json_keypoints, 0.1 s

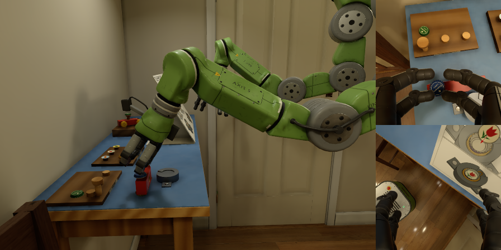R 548 -202 119, 19 23 -95, 80 -60 2, 126, tips 18 -74 147, 18 74 147, -18 74 147, -18 -74 147. L 627 298 70, 50 5 -86, 11 -99 1, 12, tips 18 14 131, 18 -13 130, -18 -13 130, -18 13 130. Base. Camera 350 776 288, 28 -93 -23, -96 -28 -3
{"right": {"points": [524.5, -229.3, 233.7, 489.2, -158.4, 117.7, 606.4, -245.6, 120.7], "thumb": [18.4, -73.9, 146.7], "index": [18.4, 73.7, 146.7], "middle": [-18.4, 73.7, 146.7], "ring": [-18.4, -73.7, 146.7]}, "left": {"points": [566.4, 291.6, 173.6, 628.7, 282.0, 70.2, 625.2, 313.4, 70.1], "thumb": [18.4, 14.4, 130.5], "index": [18.4, -13.2, 130.1], "middle": [-18.4, -13.0, 129.9], "ring": [-18.4, 13.4, 130.2]}, "base": [0.0, 0.0, 0.000]}

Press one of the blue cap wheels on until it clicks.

{"right": {"points": [524.4, -229.2, 233.6, 489.2, -158.3, 117.6, 606.4, -245.4, 120.7], "index": [18.4, 73.6, 146.7], "ring": [-18.4, -73.6, 146.7]}, "left": {"points": [565.9, 287.6, 175.0, 628.3, 282.1, 71.3, 622.7, 314.3, 71.4], "thumb": [18.4, 15.2, 130.7], "index": [18.4, -14.1, 130.5], "middle": [-18.4, -13.7, 130.4], "ring": [-18.4, 14.4, 130.5]}, "base": [0.1, 0.1, 0.000]}
